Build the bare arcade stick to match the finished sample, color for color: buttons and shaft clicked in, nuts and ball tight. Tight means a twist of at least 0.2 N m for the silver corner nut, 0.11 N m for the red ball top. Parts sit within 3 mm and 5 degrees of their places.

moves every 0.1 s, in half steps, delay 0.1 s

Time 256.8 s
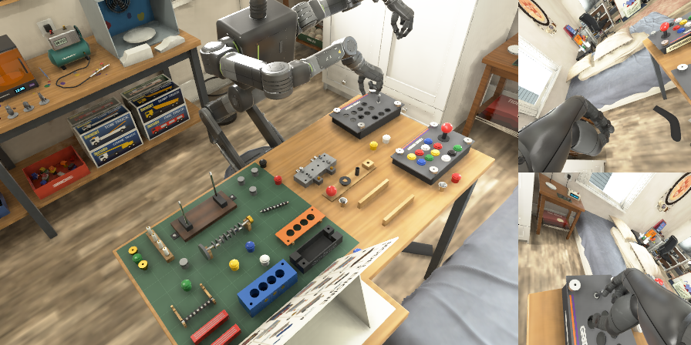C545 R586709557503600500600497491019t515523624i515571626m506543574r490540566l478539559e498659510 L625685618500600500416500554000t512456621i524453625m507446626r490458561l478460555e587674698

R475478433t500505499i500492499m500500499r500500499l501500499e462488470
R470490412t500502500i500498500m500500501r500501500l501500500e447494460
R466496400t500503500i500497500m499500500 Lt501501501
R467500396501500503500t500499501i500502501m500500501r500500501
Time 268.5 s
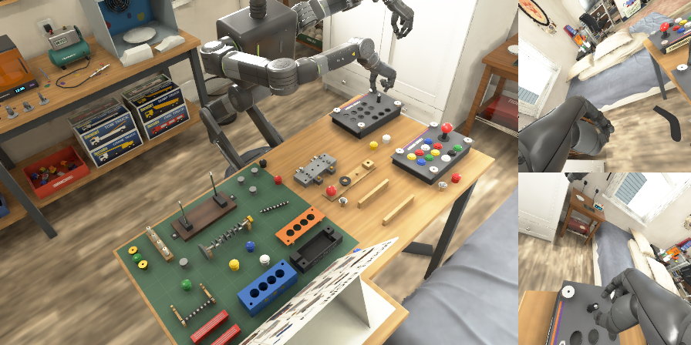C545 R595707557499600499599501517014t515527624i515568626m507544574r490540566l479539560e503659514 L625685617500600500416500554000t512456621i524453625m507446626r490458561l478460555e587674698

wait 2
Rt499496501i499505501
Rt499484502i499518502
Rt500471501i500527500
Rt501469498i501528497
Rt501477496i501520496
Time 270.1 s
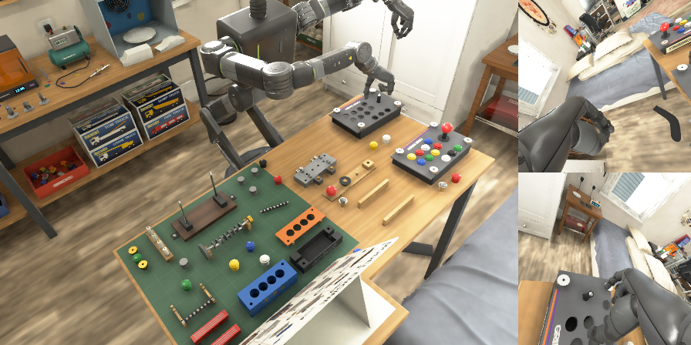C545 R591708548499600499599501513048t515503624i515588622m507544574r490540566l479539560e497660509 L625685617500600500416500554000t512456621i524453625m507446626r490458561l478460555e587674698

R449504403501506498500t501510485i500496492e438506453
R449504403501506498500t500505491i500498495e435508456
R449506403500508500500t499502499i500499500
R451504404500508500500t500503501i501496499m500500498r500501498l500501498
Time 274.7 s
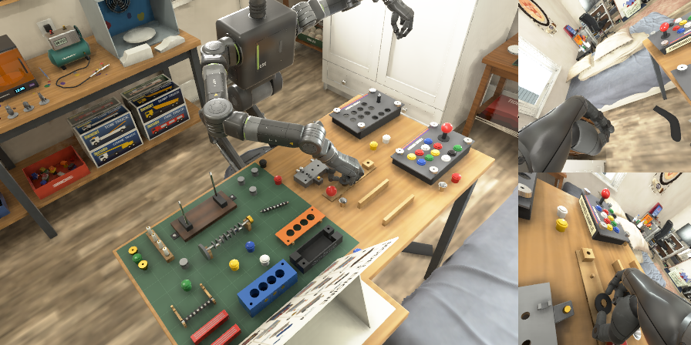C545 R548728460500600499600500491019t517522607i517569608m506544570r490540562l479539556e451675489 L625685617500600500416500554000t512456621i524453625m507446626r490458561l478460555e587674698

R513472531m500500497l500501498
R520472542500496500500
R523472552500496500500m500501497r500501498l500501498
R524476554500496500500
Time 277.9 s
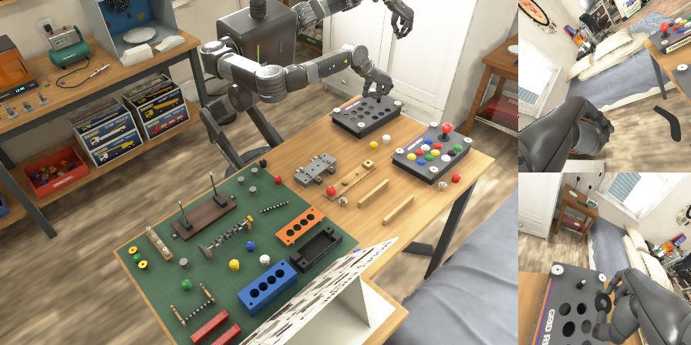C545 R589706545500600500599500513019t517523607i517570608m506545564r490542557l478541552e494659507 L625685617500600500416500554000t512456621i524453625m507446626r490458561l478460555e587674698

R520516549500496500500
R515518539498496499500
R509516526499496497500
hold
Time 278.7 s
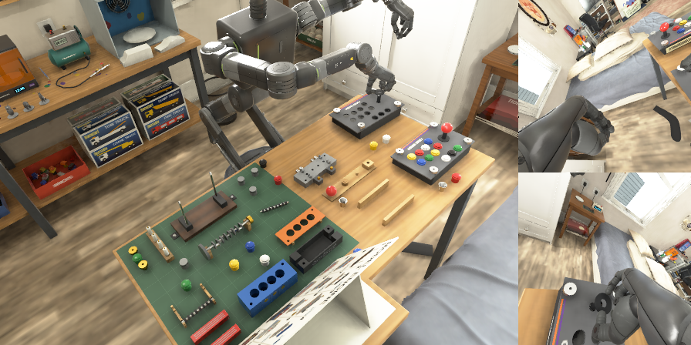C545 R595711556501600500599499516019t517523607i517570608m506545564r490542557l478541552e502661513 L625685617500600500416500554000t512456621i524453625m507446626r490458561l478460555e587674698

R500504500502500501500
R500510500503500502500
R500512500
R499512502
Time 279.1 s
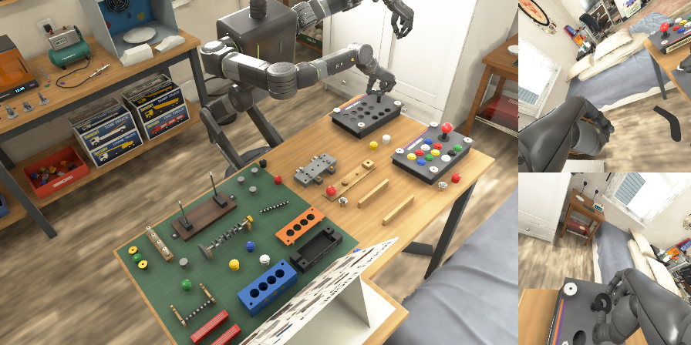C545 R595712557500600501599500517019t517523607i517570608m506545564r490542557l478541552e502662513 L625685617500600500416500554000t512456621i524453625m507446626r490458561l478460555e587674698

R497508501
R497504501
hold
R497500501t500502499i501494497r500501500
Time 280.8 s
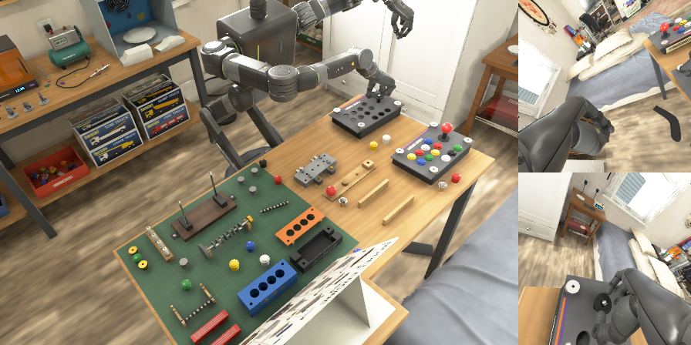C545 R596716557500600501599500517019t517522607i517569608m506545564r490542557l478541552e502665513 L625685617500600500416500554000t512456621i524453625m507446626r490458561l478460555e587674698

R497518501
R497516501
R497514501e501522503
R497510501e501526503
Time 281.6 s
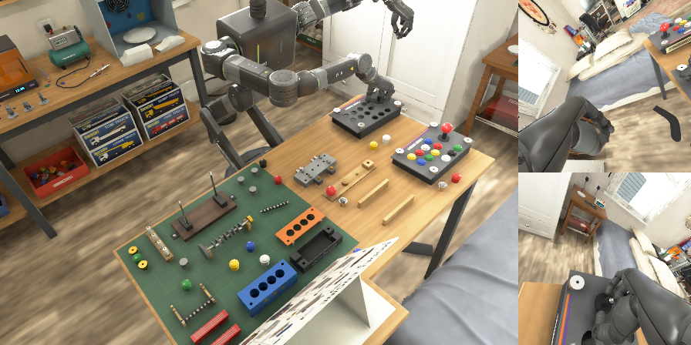C545 R595721557500600499599500517019t517522607i517569608m506545564r490542557l478541552e502670514 L625685617500600500416500554000t512456621i524453625m507446626r490458561l478460555e587674698

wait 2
Ri500496499
Rt500501500i500498500
Rt500499500i500501500
Rt500498500
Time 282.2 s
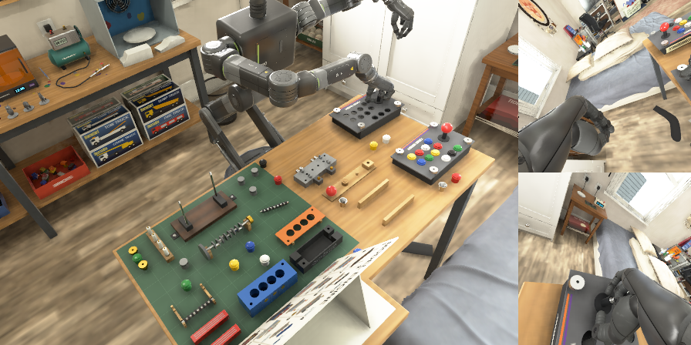C545 R595721557500600499599500517020t517522607i517569608m506545564r490542557l478541552e502670514 L625685617500600500416500554000t512456621i524453625m507446626r490458561l478460555e587674698

Rt500497500i500503500
Rt500497500i500503500
Rt499495500i499507500m500500502r500499501l500500501
Rt499497500m500498504r500500503
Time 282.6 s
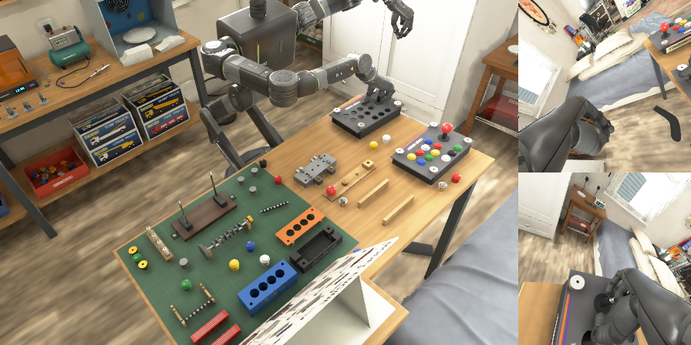C545 R595721557500600499599500517025t517519607i517572608m506545564r490542557l478541552e502670514 L625685617500600500416500554000t512456621i524453625m507446626r490458561l478460555e587674698

Rm500499505r500500504l501497503
Rm500498508r500500504l501497504
R497498501m500498508r500500503
R497486501m500500508
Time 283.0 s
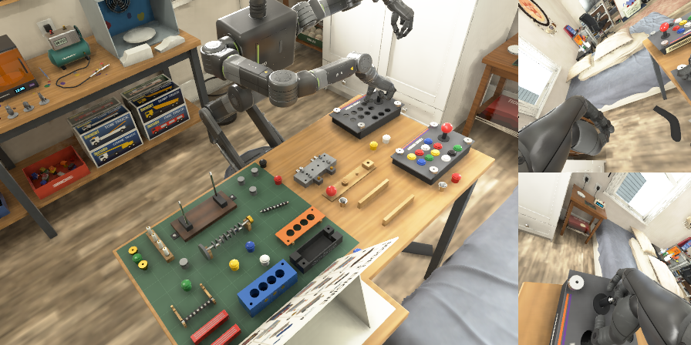C545 R595721556500600499599500516028t516516607i516577608m506542570r490542562l479538556e502670514 L625685617500600500416500554000t512456621i524453625m507446626r490458561l478460555e587674698

R498476503m500502507r500500502l501500501
R498466503m500503506
R497462501m500501500l500501501
R497464498m500500497r500499501
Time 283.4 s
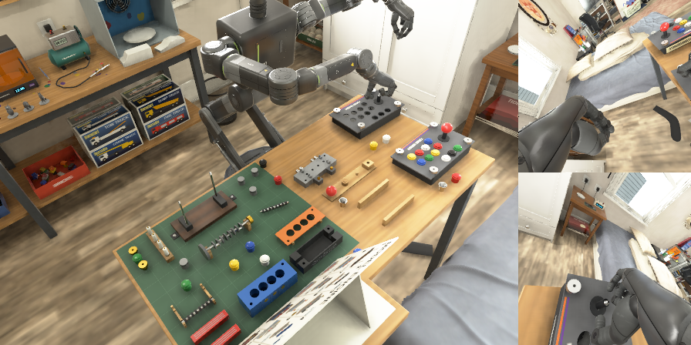C545 R596716557500600499599500517029t516516607i516577608m506544578r490542564l479538558e503668514 L625685618500600500416500554000t512456621i524453625m507446626r490458561l478460555e587674698

R496468499l500501501
R497480501m500500498r500499501
Rr500499501l500500501
Rl500500501
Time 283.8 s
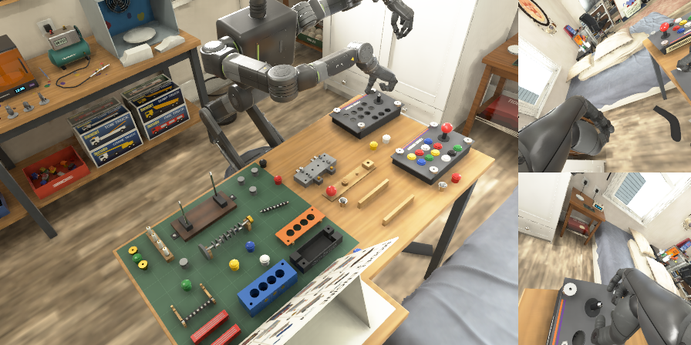C545 R595711557500600499599500516029t516516607i516577608m506544575r490541565l479539559e502665514 L625685617500600500416500554000t512456621i524453625m507446626r490458561l478460555e587674698

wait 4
Rt500499503i499503505
Rt501492512i498511514
Rt501482516i499521515
Rt497476511i500523508
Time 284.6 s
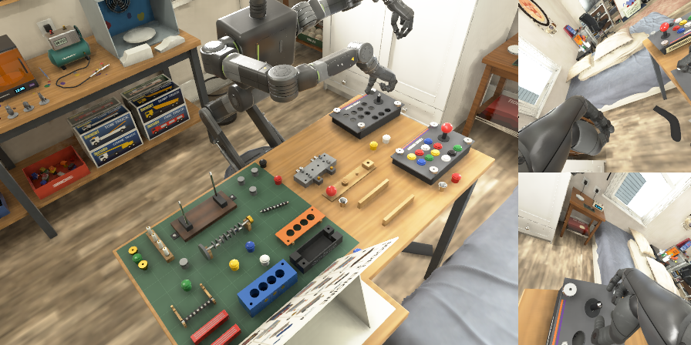C545 R595711557500600499599500517034t517514612i515583615m506544575r490540566l478539559e503665514 L625685617500600500416500554000t512456621i524453625m507446626r490458561l478460555e587674698

Rt499482504i501514502
Rt500489500
Rt500495499
hold
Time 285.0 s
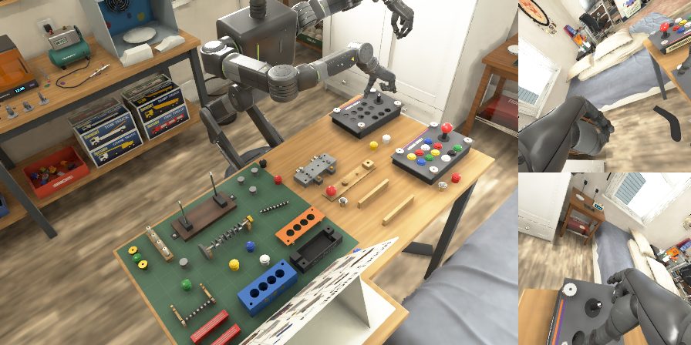C545 R595711557500600499599500517070t516489623i515605624m506544575r490540566l478539559e503665514 L625685617500600500416500554000t512456621i524453625m507446626r490458561l478460555e587674698

Rt499502501
R497494486500504500500t500508502i500495502
R495488465500508500500t500513501i500489501
R494486438500512500500t500513500i500487501
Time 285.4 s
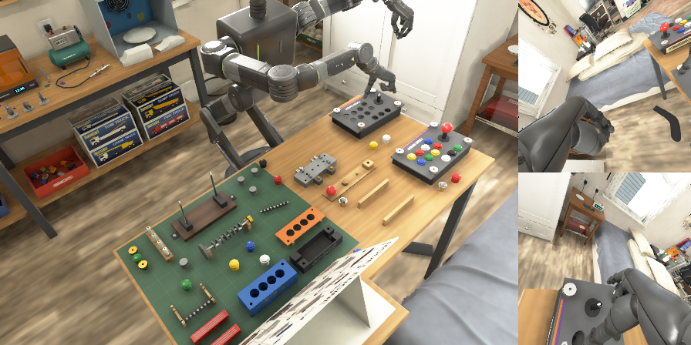C545 R595711556500600499599501516068t515491624i515604624m506544575r490540566l478539559e502665514 L625685617500600500416500554000t512456621i524453625m507446626r490458561l478460555e587674698

R493486418501512498500t499511500i500488500e476492474
R493492403501512498500t499511500i500488500
R492496398500512500500t500513500i500488500
R492502398500512500500t500512500i500488500
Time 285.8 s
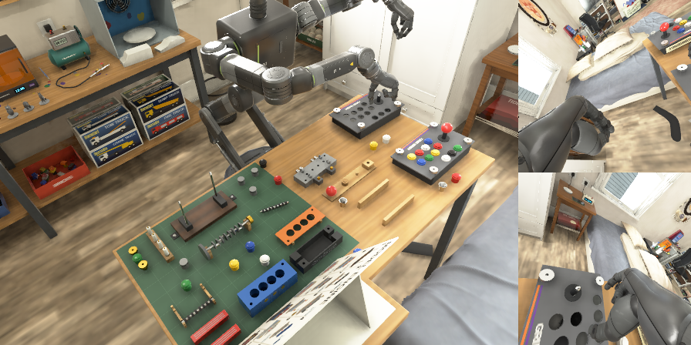C545 R595709540500600500600500507044t515506625i515587625m506544575r490540566l478539559e497664508 L625685617500600500416500554000t512456621i524453625m507446626r490458561l478460555e587674698

R493508399500512500500t500510500i500490500
R493514406500512500500t500501500i500496500m500500499
R493516418498512499500t501505499i501493499m500500497r500500497l501501498
R494516438498514499500t500501500i500498500m499500500r500500501l501500500e490504493
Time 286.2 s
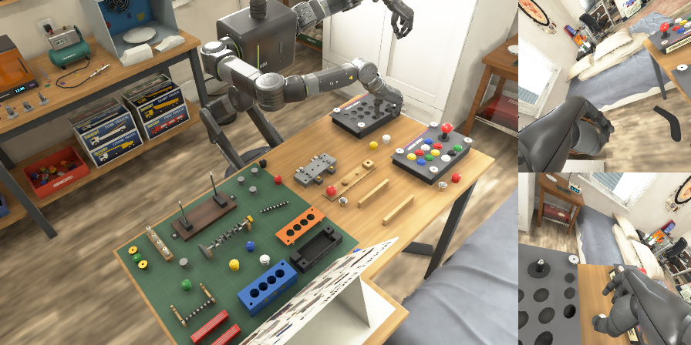C545 R593711520500600500600500499025t515519625i515574625m506544574r490540566l478539559e492667504 L625685617500600500416500554000t512456621i524453625m507446626r490458561l478460555e587674698

R495514458500514500500i500497500m500500501r500500501e492502497
R496510478500510500500t500505499i500494499m500500499r500500499l500500499e498500499
R497504491t500502500i500498500m500500501r500501500l500500501
Ri499503500m500500501r500500501l500500501
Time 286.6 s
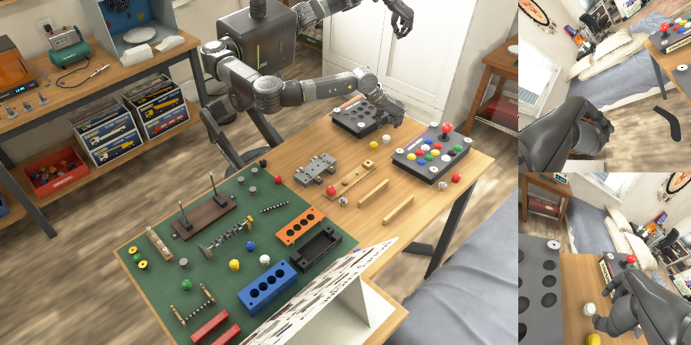C545 R593714510500600500600500490020t515521624i516570625m506544573r490540565l479539559e490667503 L625685617500600500416500554000t512456621i524453625m507446626r490458561l478460555e587674698

Rt500498501
Rt500499500
R497500501
R498512503
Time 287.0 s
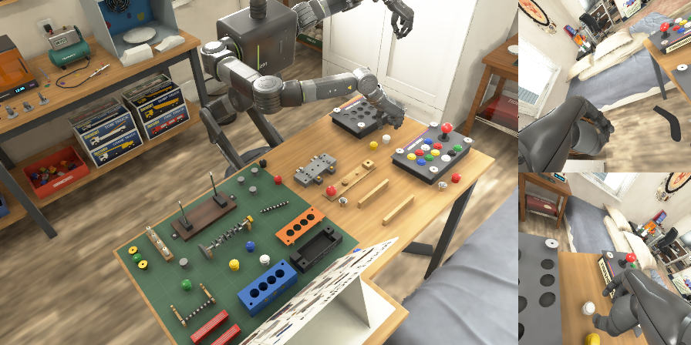C545 R593714510500600500599500490021t515521625i515572625m506544574r490540566l479539560e490667503 L625685617500600500416500554000t512456621i524453625m507446626r490458561l478460555e587674698

R497524505501500498500
R497536505
R496540502
R497538501
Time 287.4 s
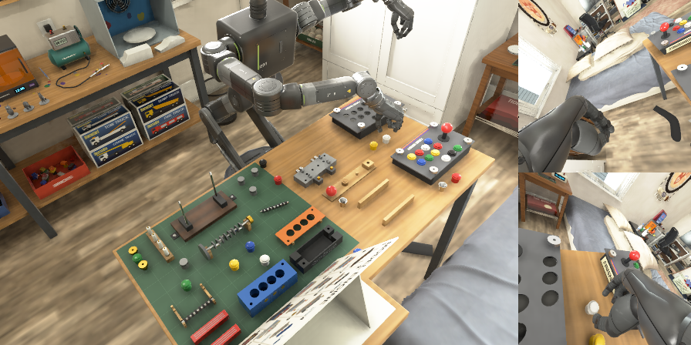C545 R593719511500600500599500490022t515521624i515572625m506544574r490540566l479539560e490670503 L625685617500600500416500554000t512456621i524453625m507446626r490458561l478460555e587674698

R497530501
R497518501
R497508501
hold
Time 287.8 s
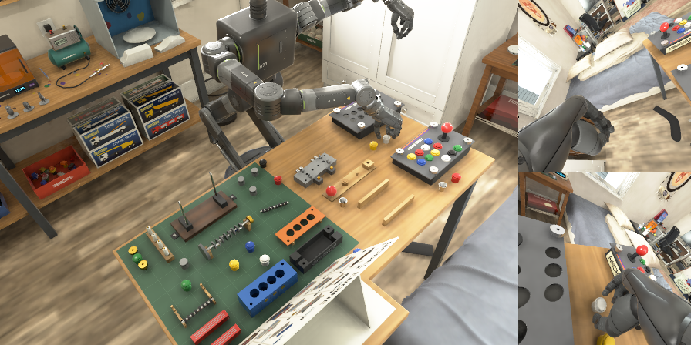C545 R593726511500600500599500490022t515521624i515572625m506544574r490540566l479539560e490674503 L625685617500600500416500554000t512456621i524453625m507446626r490458561l478460555e587674698

R497498501
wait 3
Rt500505500i500496500
hold
Ri500496500
Rt500504500i500496500
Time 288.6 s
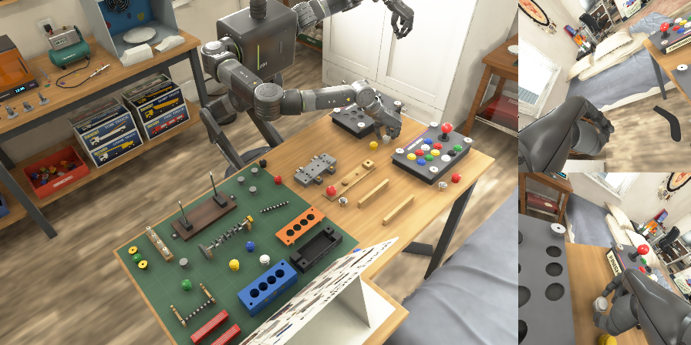C545 R593726511500600500599500490017t515525624i515570625m506544574r490540566l479539560e490674503 L625685617500600500416500554000t512456621i524453625m507446626r490458561l478460555e587674698

Ri500496500
Rt500504500i500496500
Rt500501500i500498500
Rt500506498i501494498m500500498r500500498l500501498
R497490501i501493498m500500497r500500497l501500497
R496478502t500508498i501492498m500500497r500500497l501500497
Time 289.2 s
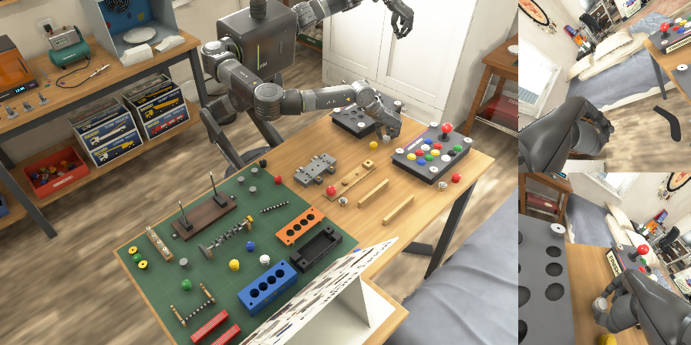C545 R593726511500600500599500490012t515528624i515567625m506544574r490540566l479539559e490674503 L625685617500600500416500554000t512456621i524453625m507446626r490458561l478460555e587674698

R494464516m500500497r500500497l501500497
R489454534m500500497r500500497
R483448551t501507499m500500497r500500497l500500498e498464496
R479446563m500500497r500500497l500500498e497460498
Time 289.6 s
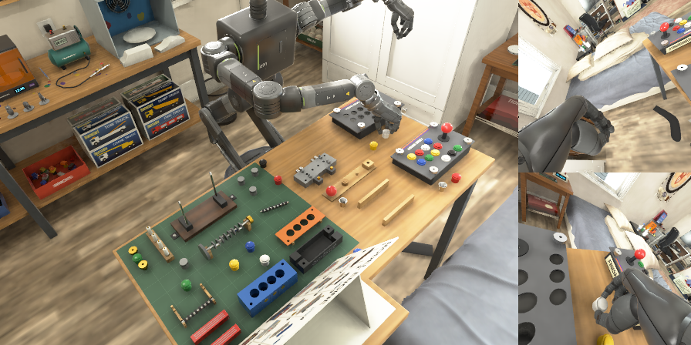C545 R592721514501600500599500490011t515528624i515566625m506544570r490540562l479539555e490671503 L625685617500600500416500554000t512456621i524453625m507446626r490458561l478460555e587674698

R479452568
R480462566m500500497r500501498l500501498
R482476555
R487490542
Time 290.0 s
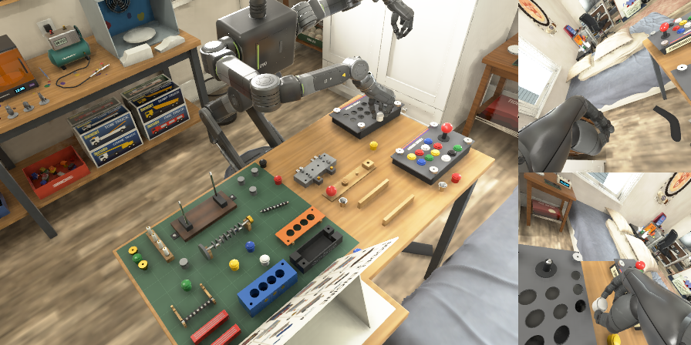C545 R588711527501600500599499490012t515528624i515566625m506544566r490540559l479540553e489664502 L625685618500600500416500554000t512456621i524453625m507446626r490458561l478460555e587674698

R490496525t501508498m500501499r499501499l500501499
hold
hold
hold
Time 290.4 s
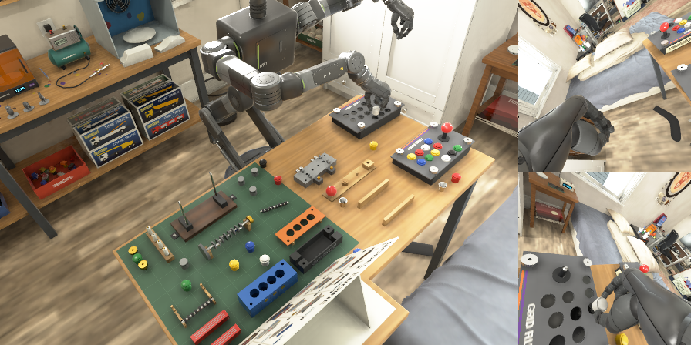C545 R587710533501600500599499490012t515528624i515566625m506545564r490541558l478541552e489664502 L625685617500600500416500554000t512456621i524453625m507446626r490458561l478460555e587674698

hold
R497500501
R497508501500498500500
R497516501
R498518499
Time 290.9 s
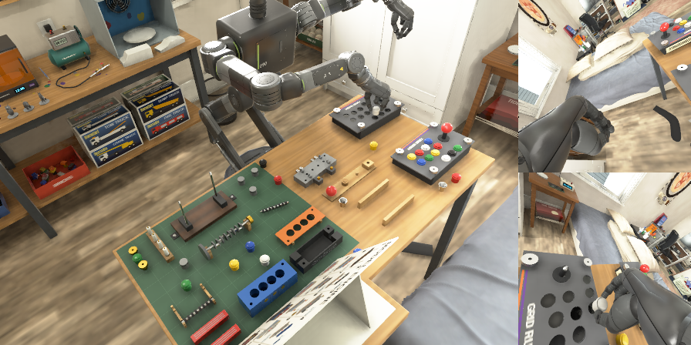C545 R587711533500600500600500490012t515528624i515566625m506545564r490541557l478541552e489664502 L625685617500600500416500554000t512456621i524453625m507446626r490458561l478460555e587674698

R498516499
R497514501
R497512501
R497510501
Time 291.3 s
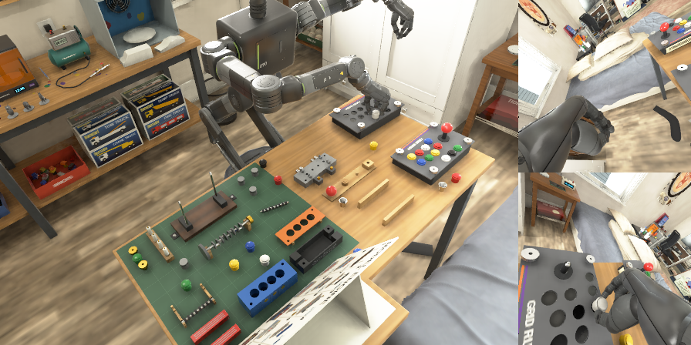C545 R587715533500600500600500491012t515528624i515566625m506545564r490541557l478541552e489666502 L625685617500600500416500554000t512456621i524453625m507446626r490458561l478460555e587674698

R497508501
hold
hold
hold
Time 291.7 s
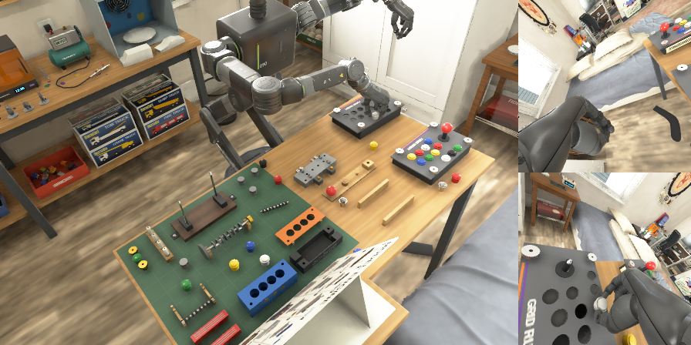C545 R587717533500600500600500491012t515528624i515566625m506545564r490541557l478541552e489668502 L625685617500600500416500554000t512456621i524453625m507446626r490458561l478460555e587674698

Rt501505499i500495499r500501500
Rt500502500i500498500
Rt500499500i500501500r500499500
Rt500499500r500499500
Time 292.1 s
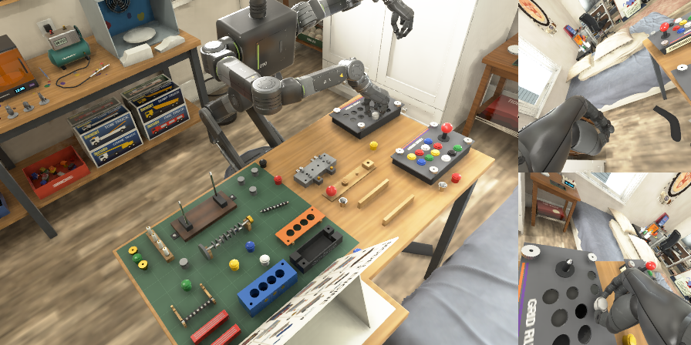C545 R587717533500600500600500491013t515528624i515567625m506545564r490542557l478541552e489668502 L625685617500600500416500554000t512456621i524453625m507446626r490458561l478460555e587674698

Rt500498500i500502500
Rt500498500i500502500
Rt500498500i500502500
Rt500497500m500499504r500500502l500499502
